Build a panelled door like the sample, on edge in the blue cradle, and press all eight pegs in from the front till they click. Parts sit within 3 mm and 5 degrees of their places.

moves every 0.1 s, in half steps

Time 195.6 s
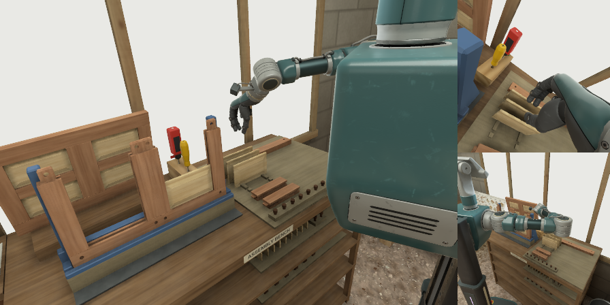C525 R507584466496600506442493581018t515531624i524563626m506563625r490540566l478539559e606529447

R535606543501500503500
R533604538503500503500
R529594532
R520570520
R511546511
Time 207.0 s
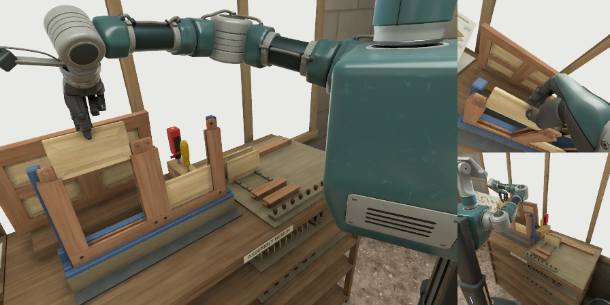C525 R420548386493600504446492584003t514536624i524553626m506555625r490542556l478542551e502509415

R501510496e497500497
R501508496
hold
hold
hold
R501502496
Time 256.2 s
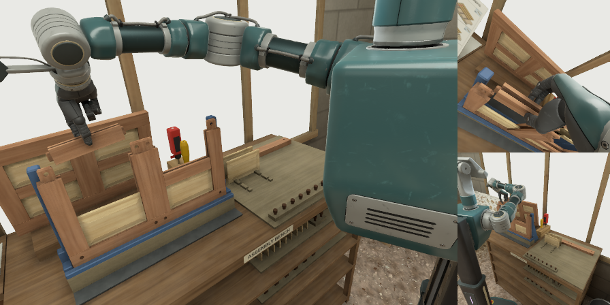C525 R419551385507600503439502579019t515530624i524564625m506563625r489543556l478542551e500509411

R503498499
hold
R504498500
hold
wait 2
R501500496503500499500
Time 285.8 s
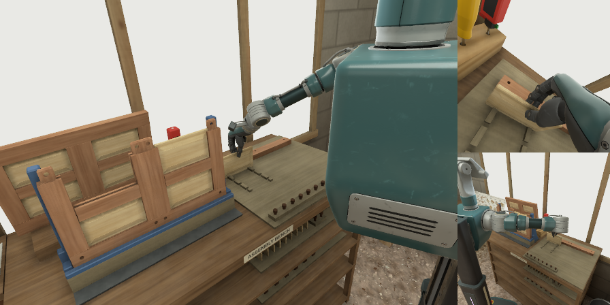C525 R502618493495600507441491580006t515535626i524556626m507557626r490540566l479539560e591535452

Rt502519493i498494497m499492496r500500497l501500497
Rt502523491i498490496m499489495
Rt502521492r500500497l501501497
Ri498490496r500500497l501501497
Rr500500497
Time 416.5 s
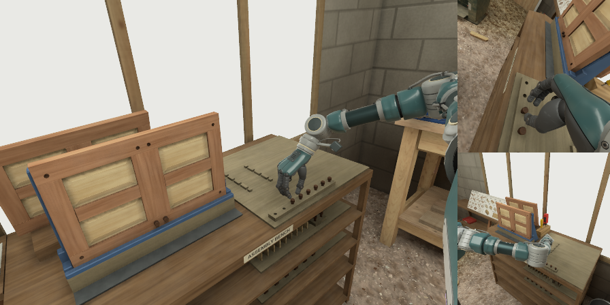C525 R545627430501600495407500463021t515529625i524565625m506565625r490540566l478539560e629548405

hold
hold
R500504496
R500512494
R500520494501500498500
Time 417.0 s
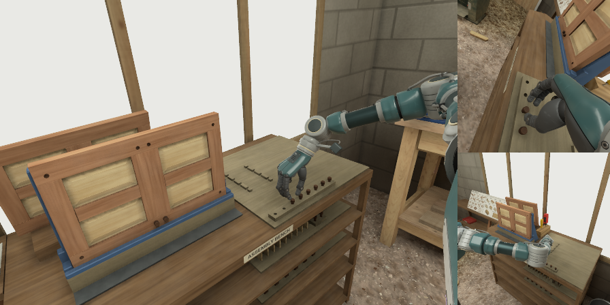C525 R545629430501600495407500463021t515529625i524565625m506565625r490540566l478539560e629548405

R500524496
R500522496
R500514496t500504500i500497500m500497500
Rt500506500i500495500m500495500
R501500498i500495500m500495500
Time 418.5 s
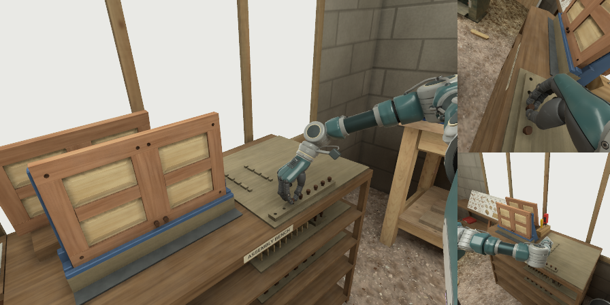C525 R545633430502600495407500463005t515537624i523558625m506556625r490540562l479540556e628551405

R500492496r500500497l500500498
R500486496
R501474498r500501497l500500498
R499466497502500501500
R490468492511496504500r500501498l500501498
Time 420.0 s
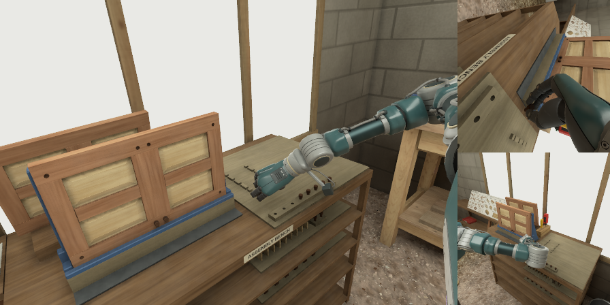C525 R517622423468569565417512446005t515537624i523558625m506556625r490542556l478541551e628551405

R447506482543486516500
R440508484551486519500e478582492
R433508486556484521500e475602482
R431510489560482522500
R434506494560482522500
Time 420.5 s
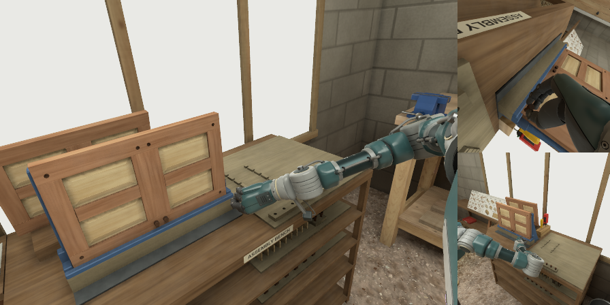C525 R500622421449527582422524443005t515537624i523558625m506556625r490542556l478541551e621573402

R448506496549486518500
R465502497536490513500
R484500498519494507500
R496500499507498503500
hold
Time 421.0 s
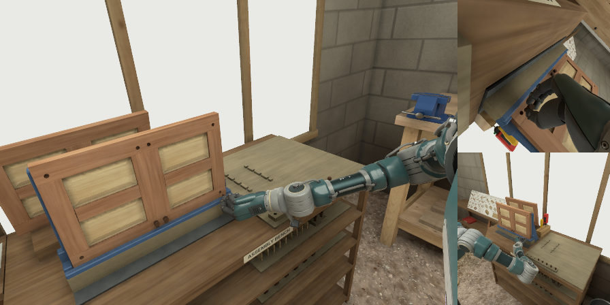C525 R493623421443505582423530444005t515537624i523558625m506556625r490542556l478541551e618588395

hold
R499496497
hold
R500498500
R499498504
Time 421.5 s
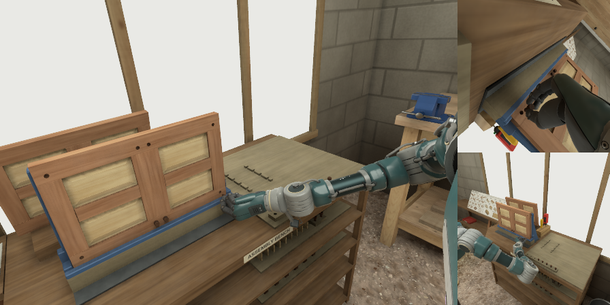C525 R493622421443505582423530444005t515537624i523558625m506556625r490542556l478541551e618588395

R497498507
R496498509
R498498510
R497498507
R497498503
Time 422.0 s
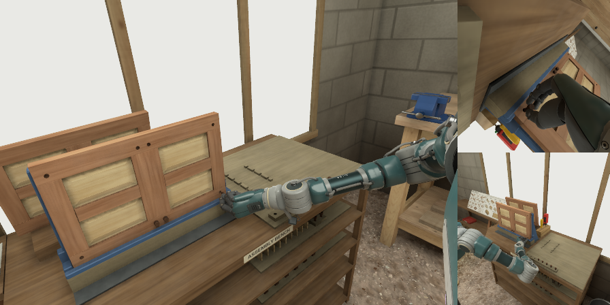C525 R492622424443505582423530444005t515537624i523558625m506556625r490542556l478541551e617588396

R496498500
R496496500
hold
R496498499
R496498499
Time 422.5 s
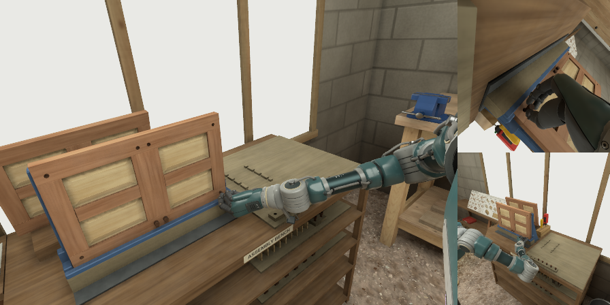C525 R491622424443505582423530444005t515537624i523558625m506556625r490542556l478541551e616588396

R497498501
R499498502
R497498503
R497498503
R497498503
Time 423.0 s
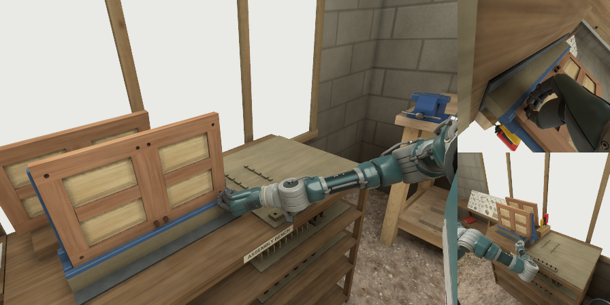C525 R491622426443505582423530444005t515537624i523558625m506556625r490542556l478541551e615588396

R497498503
R494498504
R494498504
R497498503
hold
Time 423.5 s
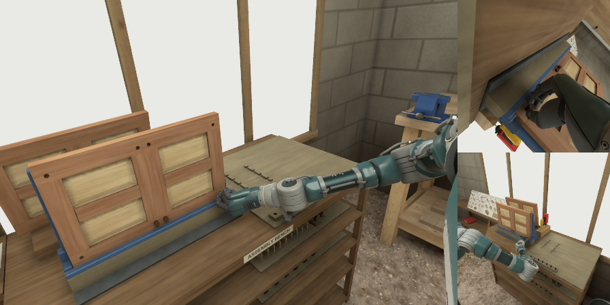C525 R490622426443505582423530444005t515537624i523558625m506556625r490542556l478541551e614588397

hold
R499498504t502520493i498488496m499492497r500501500
R498498506t503522491i498487495m499491496
R497498507t503522491
R497498507
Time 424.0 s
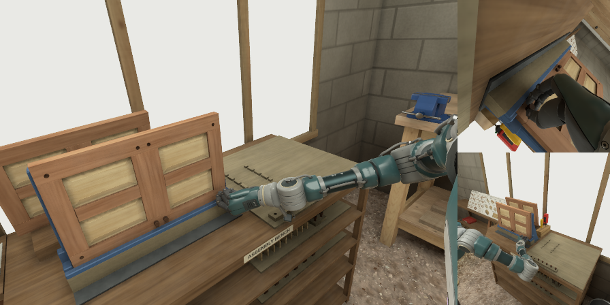C525 R490622427442505582423530444003t514538624i524557625m505555624r490543556l478541551e614588397

R497500507i497487495
R498500506
R496500505
R496500505t503516494i498490497m500495498
R499500504t501506498i499497499m500498499
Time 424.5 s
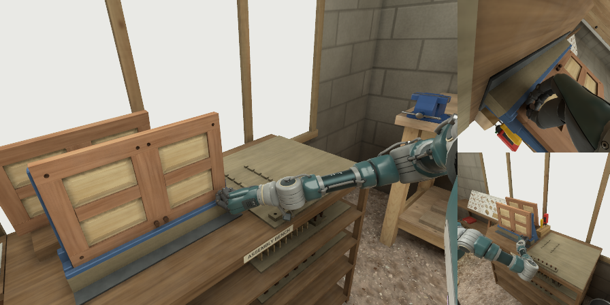C525 R489622428442505582423530444002t514539624i524557625m505554624r490543556l478541551e613588397

R499498502t500499500i500501500m500501500
Rt500499500i500501500m500501500
R503498497t500499500i500502500m500502500
R513496483t500498500i500503500m500503500
R521496472t500495500i500505500m500506500r500499501l500499501
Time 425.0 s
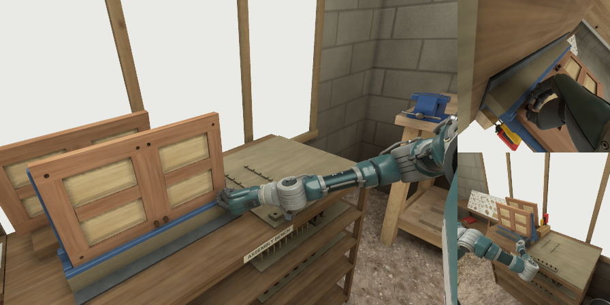C525 R491622426443505582423530444008t514535624i524561625m505557624r490543556l478541551e614588397

R518494475t501495500i499505500m501507501r500500503l500499504
R507494488i499502500m501505501r500499504l500499503
R499494497r500499503l501499505
R498494499r500497504l501499504
R501496498r500498504l501499504
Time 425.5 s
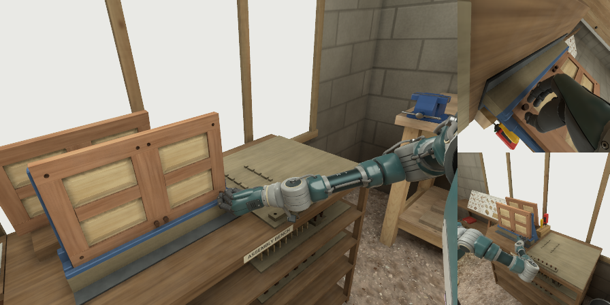C525 R492621424443505582423530444017t515531624i523563625m506563625r490540562l478539557e616587397

hold
R501498496t500502500i500497500m500498500r500500503l500500502
Rt500504500i500495500m500496500
Ri500495500m500496500
Rt500504500i500495500m500496500
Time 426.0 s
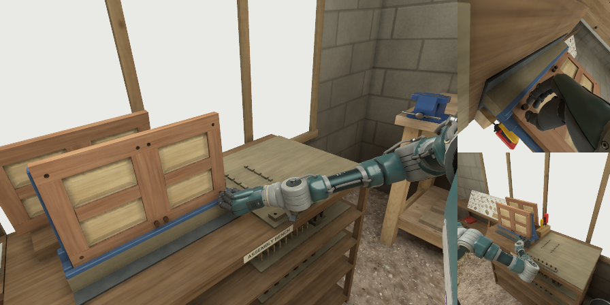C525 R492621424443505582423530444009t515534624i524559625m506559625r490540565l478539560e617587397

Rt500503500i500495500m500496500l501500500
Rt500503500i500495500m500496500
Rt500504500i500494500m500495500
Rm500495500
Rt500504500m500496500
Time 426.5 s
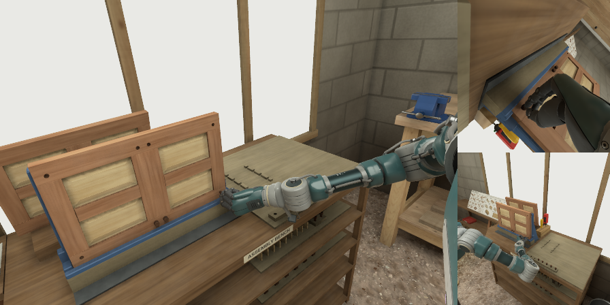C525 R492621424443505582423530444000t515539624i524551626m506552625r490540566l479539560e617587397

R497498503t500504500
R493498508t500501499i500498499
R491498512t501509497i499494498m500495498r500501499l500500498
R491498512t502518493i497491496m499491495r500500497l500500497
R490496520t501511496i498496498m500495497r500500497l501500497
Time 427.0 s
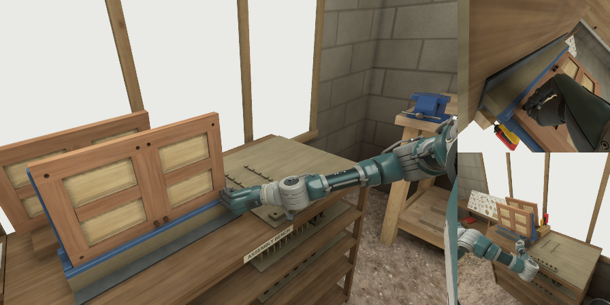C525 R491621425442505581423530443000t515542624i523548625m506549625r490540564l479539558e615587397

R489494524t501502500i499500500m500499500r500500497l501501497
R488492526r500500497
R489494524t501502499i500499499l500500498
Ri501500500r500501498l500500498
R495494519l500500499
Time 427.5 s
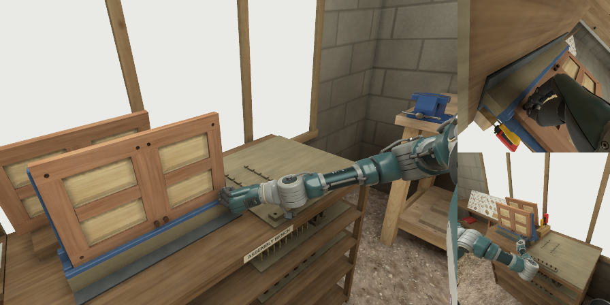C525 R490621427442506581424530443000t515541624i524549625m506550625r490540560l479540554e614586398

R502496505r500501500
R508498490l500500501
R507500486i499498499
hold
hold
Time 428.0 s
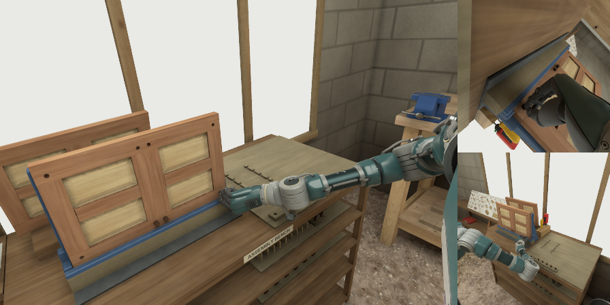C525 R491621426443505582423530444000t515541624i524550625m506550625r490541560l478540555e616587397

hold
hold
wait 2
R500498496
hold
hold
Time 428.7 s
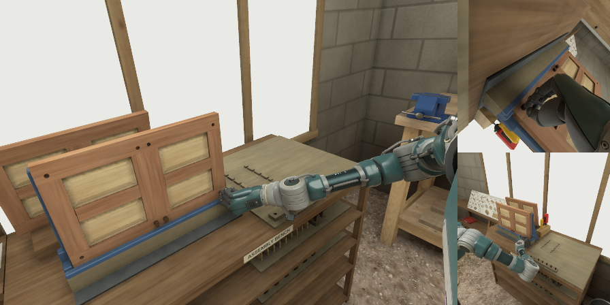C525 R491621425443505582423530444000t515541624i524550625m506550625r490541560l478540555e616587397

hold
R502498494t500502500i499500500m500500499r500500501
R505498491t500496501i501505501m500506500r500500502l500500502
R514496492493502497500t500490500i501513501m500512500r500498503
R521492495485504494500t500488500i501515501m500513500r500498503
R537484499472508489500t500491500i499510499r500499503l500500502
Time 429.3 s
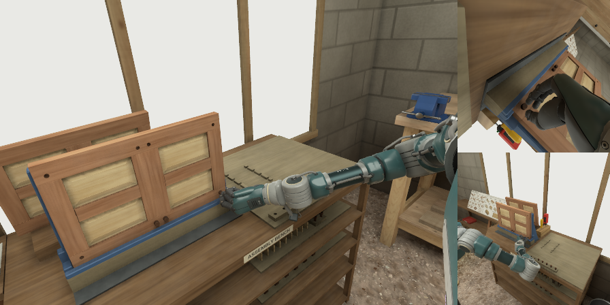C525 R494620424444510582423529444012t515533624i524561626m506560625r490539563l478540557e617583398

R556482499461512485500i499504499
R571480503451516482500
R577482505448516480500r500501501l501499502
R575484511451516482500
R570488513455514483500
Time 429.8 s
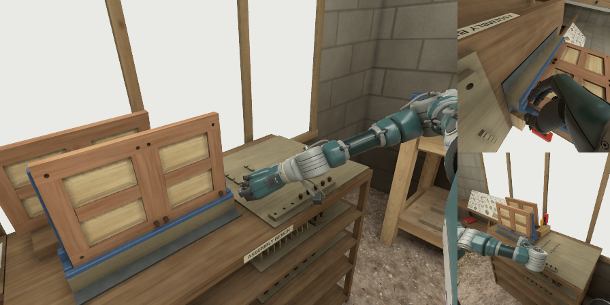C525 R512617426459551576419517444021t515529624i523565625m506564625r490540566l479539560e626557405

R563494513459512485500
R558496515463512486500
R556498515464512487500
R555500514464512489500
R556504517462514488500
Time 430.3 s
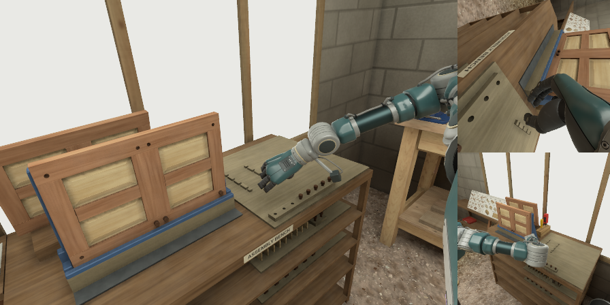C525 R528618430474578557415509449021t515529624i523565625m506564625r490540566l479539560e633543403

R556506517461514485500
R559510518457512484500
R565516520451514484500
R565524520449516483500
R558528517451516484500
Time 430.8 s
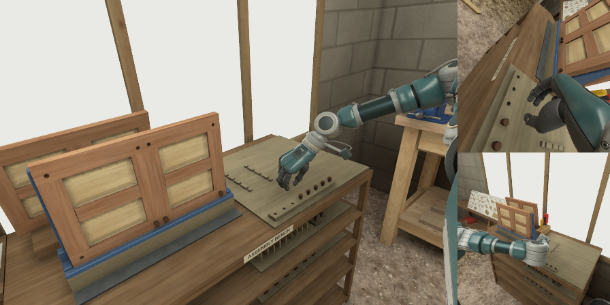C525 R544621434490596527410502457021t515529624i523565625m506564625r490540566l479539560e635540401

R544524512461512485500
R530518507472508489500
R516510502483506494500
hold
hold
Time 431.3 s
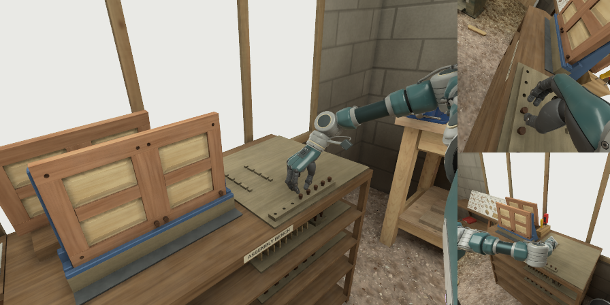C525 R553627436500600500407500464021t515529624i523565625m506564625r490540566l479539560e633544403

hold
R501500498
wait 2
R499504497500498500500
R499512497
R501520498
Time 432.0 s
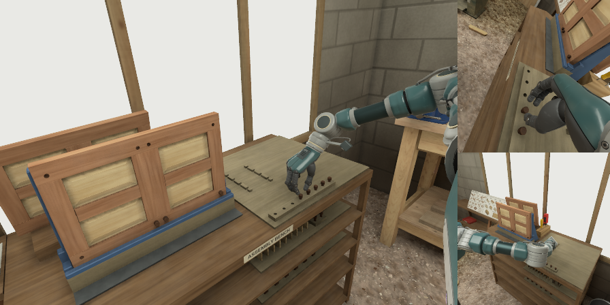C525 R553628436500600500407500463021t515529624i523565625m506564625r490540566l479539560e632545403

R501524498502498501500
R501522496
R500516496t500503500i500498500m500498500
Rt500505500i500496500m500496500
Ri500496500m500496500
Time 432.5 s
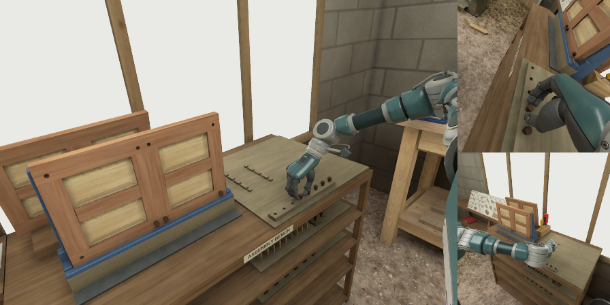C525 R553633436500600500407500462017t515531624i524563625m506563625r490540566l479539560e631547404

Rt500504500i500496500m500496500
Rt500504500i500496500m500496500
Rt500504500i500495500m500496500
Rt500504500i500495500m500495500
Rt500499500i500501500m500498500
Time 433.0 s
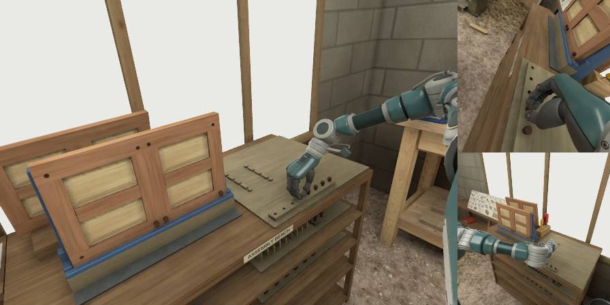C525 R553633436500600500407500463008t515535625i524558626m506557625r490540566l479539560e631547404

Rt500506498i499498499m500499499l500500499
Rt501512496i499495498m500497498r500500497l500500497
Rl501500497
Ri499494498r500500497
Rm500496498r500500497l501501497
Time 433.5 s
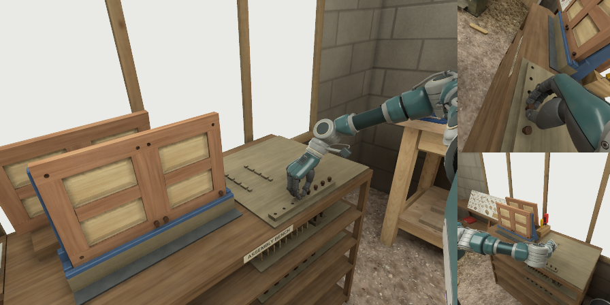C525 R553633436500600500407500463005t515537624i524558626m506557625r490540563l479539557e631547404

R501494496
R501486498r500500497l500500498
R501474498t502510497i499493498m499496498r500500497l500500498
R496466494l500500498
R478470483507498503500t502511497r500501497l500501498
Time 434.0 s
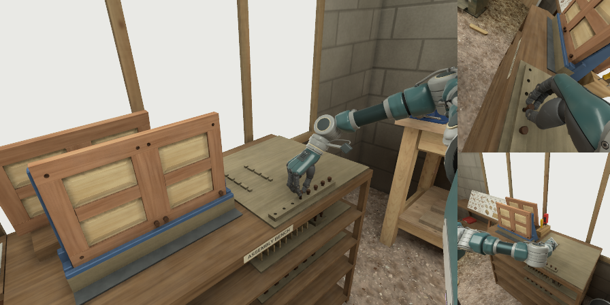C525 R553629436500600500407500463005t515537624i524558626m506556624r491540559l479540553e632545403

R457478471518494504500l500501498
R428480452529490509500
R404480436536488513500t501511496i498492497r499501499l500501499
R392482428537488514500
R391484427536488513500t502512496m500496499r499502499
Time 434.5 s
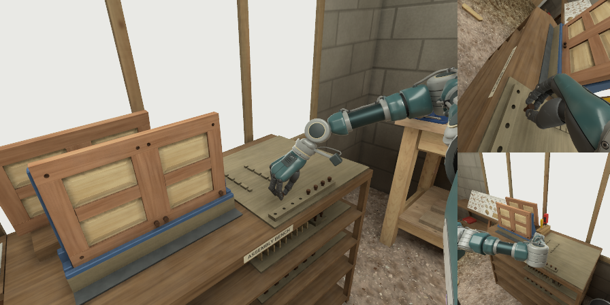C525 R533624424491596525411503455004t515537624i524558626m506556624r490541556l478541551e630547404

R388488428536490513500t502513495i498492497m500495498e450548520
R390492429534490513500e437558519
R390494429534490513500i498491497
R392498430532490512500
R391498432532490512500
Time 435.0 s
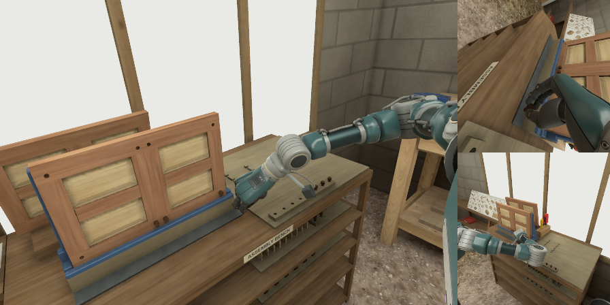C525 R503622408478583551414508449004t515538624i525558626m506555625r490543556l478542551e612564408

R391498432532490512500
R390500433532490512500
R390502433532490512500
R390504433530490511500
R390504433530490511500e389552459
